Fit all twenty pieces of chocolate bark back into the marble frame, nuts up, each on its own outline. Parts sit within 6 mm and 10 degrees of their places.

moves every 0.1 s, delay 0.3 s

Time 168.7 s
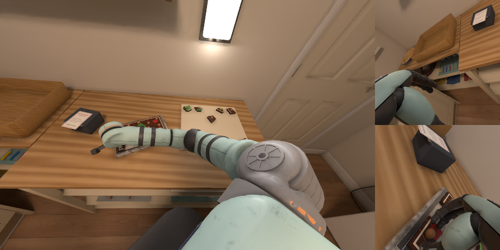C547 R431633334500600500450500587031t513518604i520562605m505561605e517599320 L371569216500600500567500426081t513510603i518411604m503410605e410536128 E458542

R530484515500504500500t500500501
R539490519500505500500t500501500
R545494523500506500500t500505499i500497500m500497499
R548497525500507500500t500499500i500498500m501500500e540500509
R550499525500507499500e542497508
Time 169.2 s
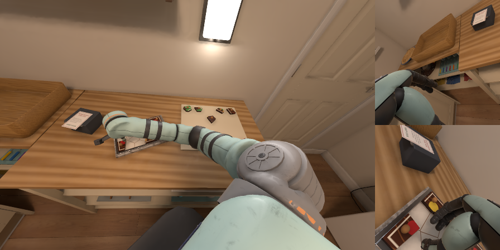C547 R442623339500600500454500589024t513522604i520559605m505558605e527599324 L371570216500600500567500425081t513510603i518411604m503410605e410537129 E458542

R550500525500507499500e543496505
R550499526500507500500e542495503
R550499526500508500500e542493502
R550499525500508499500
R549499525500507499500m499500500
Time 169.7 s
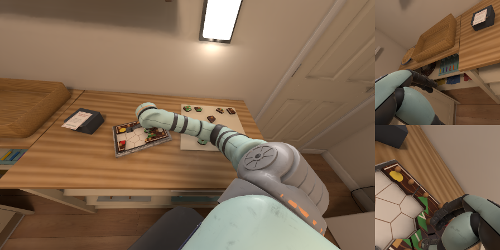C547 R467623353499600500466500594024t513521604i520557605m506557605e551598327 L371570216500600500567500426081t513510603i518411604m503410605e410537128 E458542

R549499525500507500500
R549499525500507500500
R549499525500507499500
R549499525500507499500
R549499525500507500500
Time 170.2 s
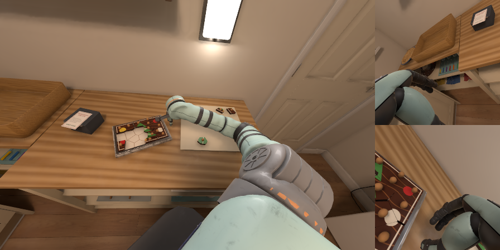C547 R495622367499600500479500598024t513521605i520557605m505558605e574591325 L371569216500600500567500425081t513510603i518411604m503410605e409537128 E458542

R549499525500507500500
R549499524500507499500
R549498524501507499500
R549499525501507500500
R549499525500507500500
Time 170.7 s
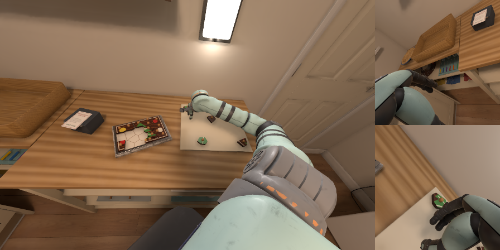C547 R521622381500600499492501600024t513521605i520557605m505558605e590582320 L371569216500600500567500425081t513510603i518411604m503410605e409536128 E458542

R549498524500507499500
R548499524501507499500
R548499525501507500500
R549499524501508500500
R549499524501508499500
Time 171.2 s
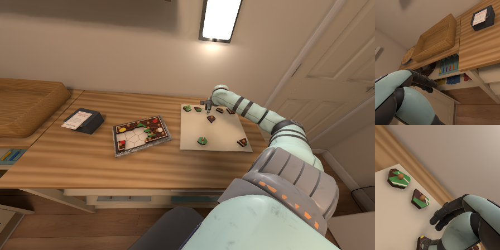C547 R548622395500600499505501600024t513521605i520557605m505558605e598576316 L371569216500600500567500425081t513510603i518411604m503410605e409536128 E458542

R549500524500507499500
R547502524500506499500
R543505522501506499500
R536508518501506499500
R528511514501505499500
